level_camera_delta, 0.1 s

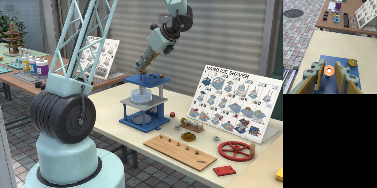R -10 375 1421, -51 71 48, 68 0 73, 29. Base. Camera 686, -1 35 94, 100 3 0

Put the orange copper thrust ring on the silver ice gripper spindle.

R501504500500500500494 B500500500
